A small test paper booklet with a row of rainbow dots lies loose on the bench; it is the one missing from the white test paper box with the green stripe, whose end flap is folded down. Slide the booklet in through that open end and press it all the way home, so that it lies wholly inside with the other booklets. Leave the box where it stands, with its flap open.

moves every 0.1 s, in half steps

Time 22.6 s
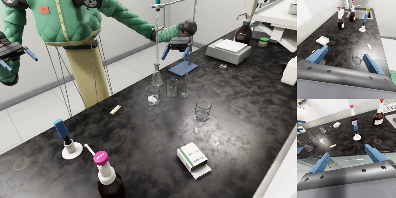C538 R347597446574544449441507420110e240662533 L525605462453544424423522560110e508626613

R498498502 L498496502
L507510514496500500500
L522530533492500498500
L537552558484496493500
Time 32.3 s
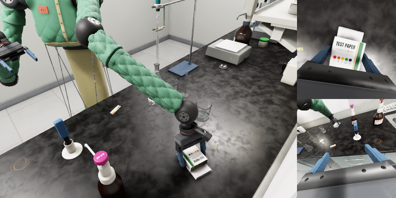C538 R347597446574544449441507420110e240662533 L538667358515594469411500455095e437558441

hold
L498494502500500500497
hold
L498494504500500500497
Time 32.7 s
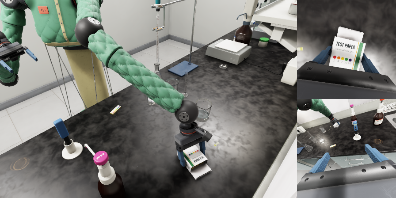C538 R347597446574544449441507420110e240662533 L538667358515594469411500455089e437558441

L498496504
L498494502500500500497
hold
L498494504500500500497
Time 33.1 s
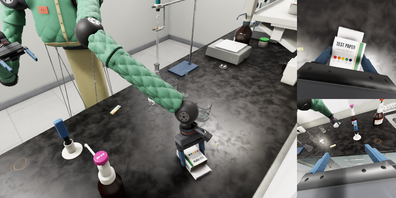C538 R347597446574544449441507420110e240662533 L538667358515594469411500455082e437558441

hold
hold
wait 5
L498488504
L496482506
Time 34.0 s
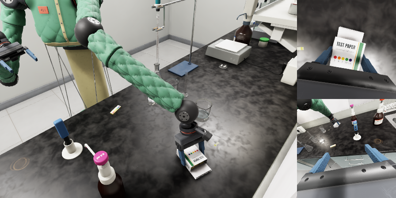C538 R347597446574544449441507420110e240662533 L538666358515594470411499455081e437558441

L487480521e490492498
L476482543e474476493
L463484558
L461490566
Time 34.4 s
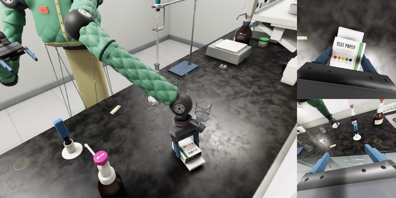C538 R347597446574544449441507420110e240662533 L533664367515594469411499455082e430550439

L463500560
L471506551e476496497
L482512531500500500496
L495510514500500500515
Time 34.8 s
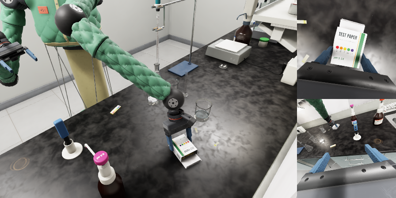C538 R347597446574544449441507420110e241662533 L528666375515594469411500455083e423545438

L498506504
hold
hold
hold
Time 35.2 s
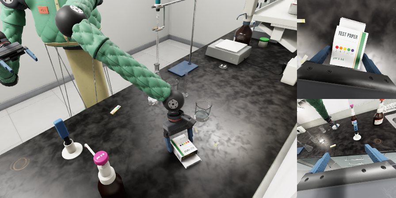C538 R347597446574544449441507420110e241662533 L528667375515594469411500455098e423546438

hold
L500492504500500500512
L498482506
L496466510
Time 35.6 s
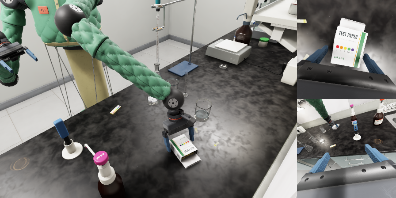C538 R347597446574544449441507420110e241662533 L528665376515594469411500455110e423545438

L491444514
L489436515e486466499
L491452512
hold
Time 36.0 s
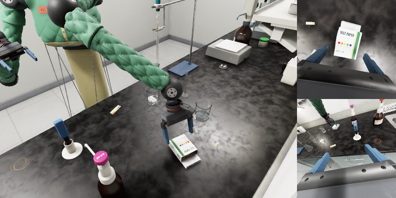C538 R347597447574544449441507420110e240662533 L527655378515594469411500455110e420536438

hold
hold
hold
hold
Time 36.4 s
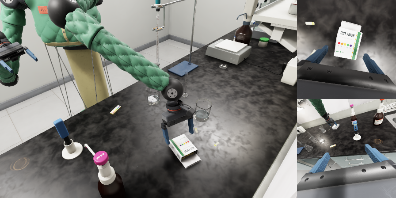C538 R348597446574544449441507420110e241662533 L527656378515594469411500455110e420537438

L473490523504512502486
L444488541508526504461
L417488560510538506500e462472500
L404492573510544508460
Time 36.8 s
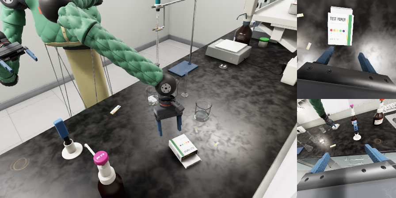C538 R347597446574544449441507420110e240662533 L515654387506596472403498474067e414531438

L400496577506544508469
L396502579504542508487e426508500
L396502579502540506500e414518502
L396504577500538504500e424510504
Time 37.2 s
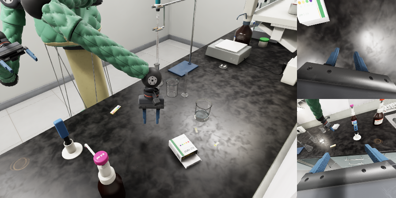C538 R347597446574544449441507420110e241662533 L494655402494596474400495503046e399527439

L398504573498534504500e431492509
L396508575498532502500e431492511
L398510571496530502500
L399508567494528502500
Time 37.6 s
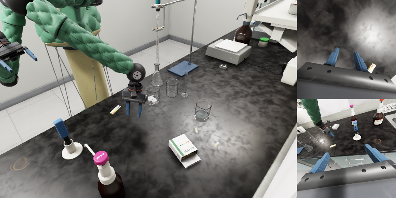C538 R347597446574544449441507420110e241663533 L472657417487595473404494526046e384524441

L399510567494526500500
L397512565494526498500
L401510559494524498500
L409510554494520498500e429506522
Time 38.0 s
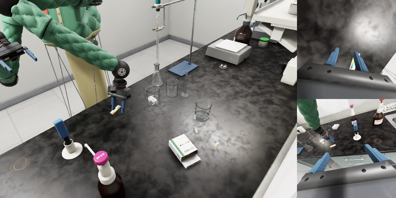C538 R347597446574544449441507420110e241662533 L451659430484594471410498543046e366525445

L430508541494514498500e459490516
L448506529496510498500e486476509
L475504517e504480502
L494498508e504492500
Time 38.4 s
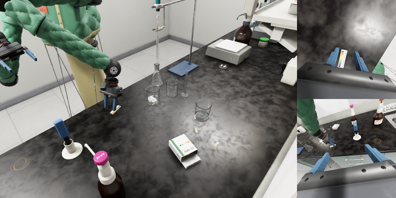C538 R347597447574544449441507420110e241662533 L441660435484594470413500549046e360521448

L502498502
hold
hold
hold
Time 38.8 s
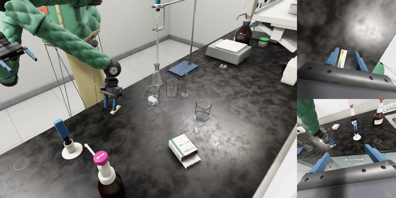C538 R347597446574544449441507420110e241662533 L441660435483594470413500549046e360521448

L504500502
L506502502
hold
hold
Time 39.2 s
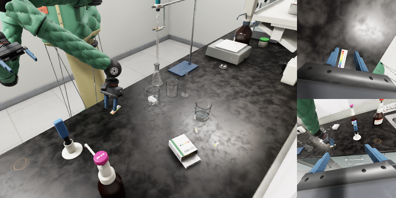C538 R347597446574544449441507420110e241662533 L442661435483594470413500548046e361521448

hold
L502504498498500500497
L504512496
L504518496
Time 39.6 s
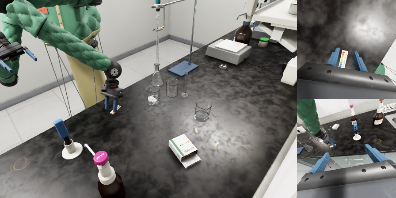C538 R347597446574544449441507420110e241662533 L442662434484594469413500548043e361523448

L504518496500500500497
L502518498
L502516500500500500497
L502512502
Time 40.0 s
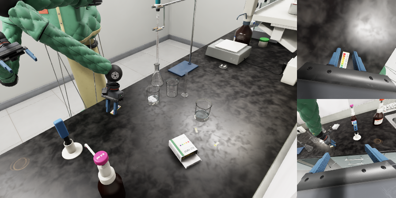C538 R347597446574544449441507420110e241662533 L442667433484594470413500548037e362526447

L502508502500500500497
hold
L502500502500500502497
hold
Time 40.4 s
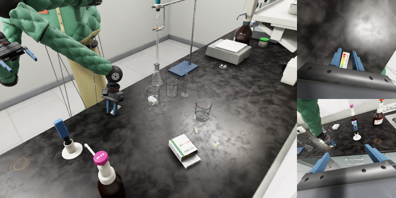C538 R347597446574544449441507420110e241662533 L442668433483594470413500548031e363527446

L502498502500500500497
hold
L502498502500500500497
hold
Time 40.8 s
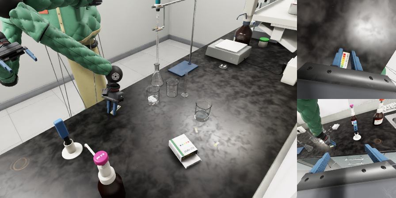C538 R347597446574544449441507420110e241662533 L442668433483594470413500548025e363527446

L502498502500500500497
hold
L502498502500500500497
hold
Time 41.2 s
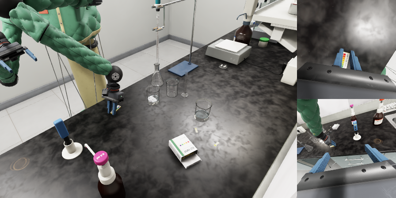C538 R347597446574544449441507420110e241662533 L442668433483594470413500549021e363527446

L500498500498500500497
hold
L502496502
L502488504
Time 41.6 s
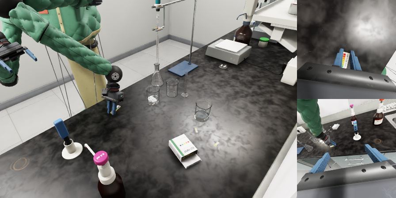C538 R347597446574544449441507420110e241662533 L442667433484594469413501548020e362527447

L502478502
L502466502
L502458502
L502470504
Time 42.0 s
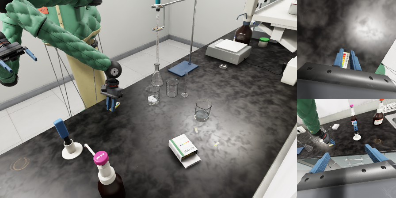C538 R347597446574544449441507420110e241662533 L442660433484594469413501549020e361522448

hold
hold
hold
hold
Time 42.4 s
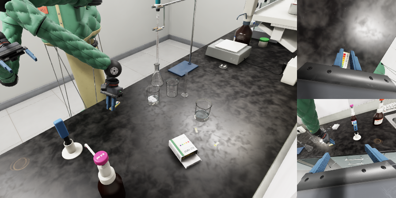C538 R347597446574544449441507420110e241662533 L442660433484594469413501548020e361521448

L523498479504494502500
L546496454508486504500
L568496431510480504500
L578496418512474503500
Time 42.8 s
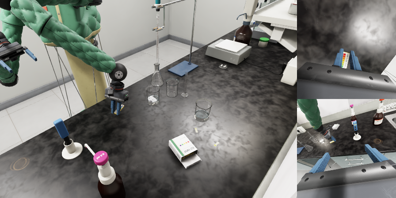C538 R347597446574544449441507420110e241662533 L450660425484595472409496541020e369520445

L585496412514472503500
L587494410512472503500e579514478
L587494410512472503500e575524480
L585494410512472501500e569538481
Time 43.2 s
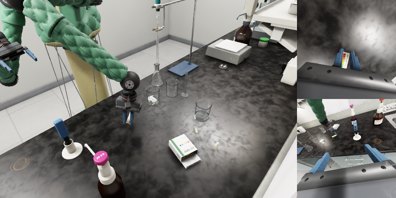C538 R347597446574544449441507420110e241662533 L470659403487597480402491518020e385521441

L583496410512472501500e565550483
L583494410510470499500e563556485
L583494412510470499500e565566487
L583494410512470499500e571576490
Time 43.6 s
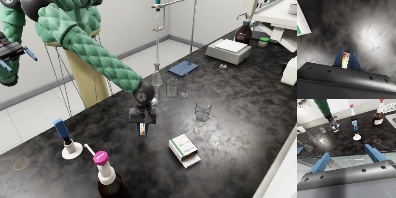C538 R347597446574544449441507420110e241662533 L488659383491599487401490496020e398530438

L583492412510470499500e579580492
Re502498496 L583490410510468497500e588582496
L583492412510468497500e598590503
L578492416510468495500e610592510
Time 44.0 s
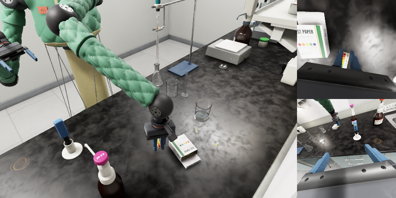C538 R347597446574544449441507420110e241662533 L506658364495600494404494473020e415544437

L572490424508470494500e617592516
L559488435506474494500e621584522
L542492454504480496500e611574526
L528492469504486498500e597560531
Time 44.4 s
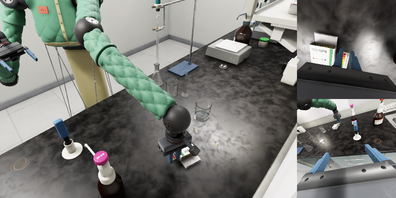C538 R348597446574544449441507420110e241662533 L518657351499600499410499457020e436558441

L511492487
hold
hold
hold
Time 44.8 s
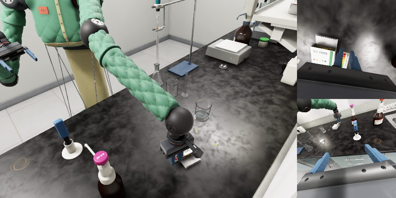C538 R347597446574544449441507420110e241663533 L519656350499600500411499455020e441560442

L504496494498500500500
L509496484
L511496485
L504494490
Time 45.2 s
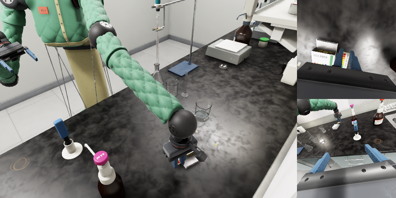C538 R348597446574544449441507420110e241663532 L522657346499600500411499455020e449564445

L506488496498498498500e567550531
L500486498e558556533
L488498505500502500500e553552531
hold
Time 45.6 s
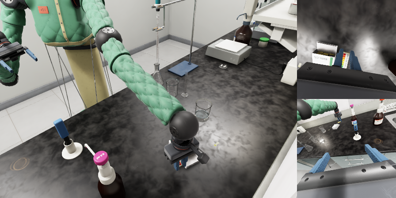C538 R347597447574544449441507420110e240662534 L522656344500600500411500455020e453571448

hold
L495492512
hold
hold
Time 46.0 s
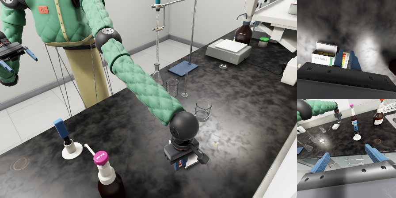C538 R347597446574544449441507420110e241662533 L522657344500600499411500455020e453571448

hold
hold
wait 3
L508490500488500493500
L522486491475500487500
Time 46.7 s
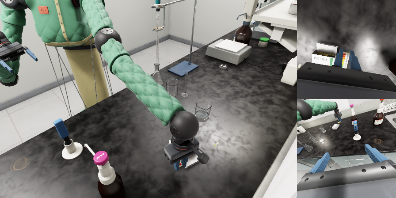C538 R348597446574544449441507420110e241662533 L523656344501600497411500455020e450571447

L531486486467500482500
L539488486459498480500
L544494492457498478500e460506490
L540502498469500482500
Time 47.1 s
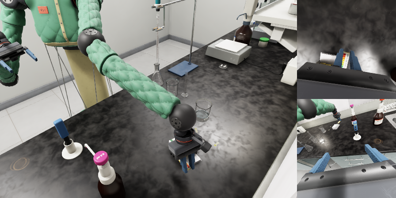C538 R347597446574544449441507420110e241662533 L531656341514594470411499455020e435569443

L534510504485500489500
L528520509
L518522509
L508520508498500500500
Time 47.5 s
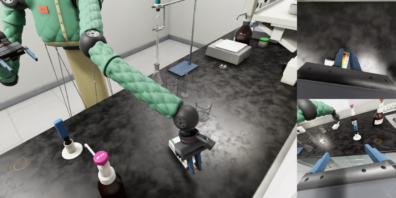C538 R347597446574544449440507420110e241662533 L537659341519591464411500455020e438572444

L500514508
L498504506
hold
L498494504
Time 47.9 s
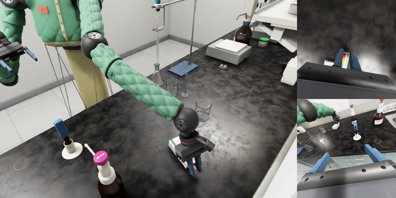C538 R347597446574544449441507420110e240662533 L538662342519591463411500455020e438574444

hold
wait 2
L496492504
L494490504
hold
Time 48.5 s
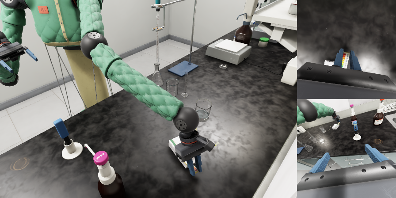C538 R347597446574544449441507420110e241662533 L538662342519591463411500455020e438574444

hold
hold
L498498506
L498498510
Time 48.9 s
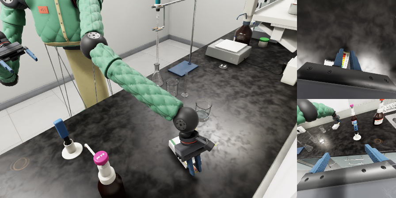C538 R347597446574544449441507420110e241662533 L538663342519591463411500455020e437574444

L491498522502500500500
L482498533504500502500
L478498539506500502500
L480500541506500502500e484502497
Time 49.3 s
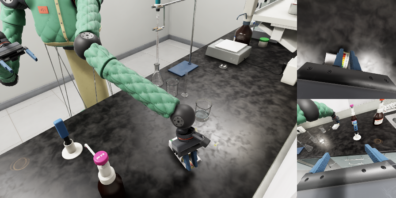C538 R347597446574544449441507420110e240662533 L534663348517592466411500455020e431573443

L480502537506500502500
L484502533506500502500
L489502523504500502500
L493500516
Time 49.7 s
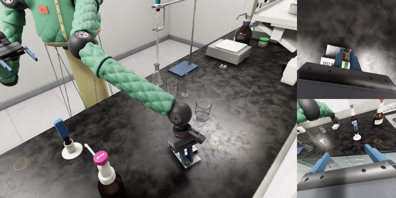C538 R347597446574544449441507420110e241662533 L532665353516594469411500455020e426571442

hold
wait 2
L498494502500500500512
hold
hold
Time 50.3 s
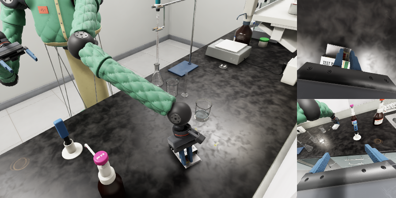C538 R347597446574544449441507420110e241662533 L532665354516594469411500455024e425572442

L498496504
hold
hold
L498486502500500500504
L498472504
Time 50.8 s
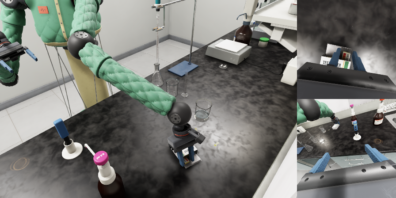C538 R347597446574544449441507420110e241662533 L532665354516594469411500455036e425571441

L496454506506510498519
L494436510514526497500
L491430512522544497525e522476499
L491434516526556497500e532478500
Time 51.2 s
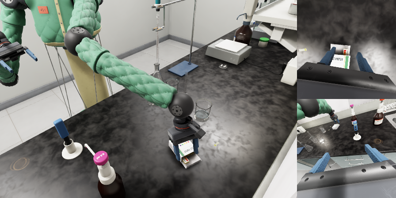C538 R347597446574544449441507420110e241662533 L531654355512596475404505471076e424566440

L493440518528562499529e540486504
L491446520530566502500e548492504
L491450520528566503508e552494505
L489454517526568507500e554496509
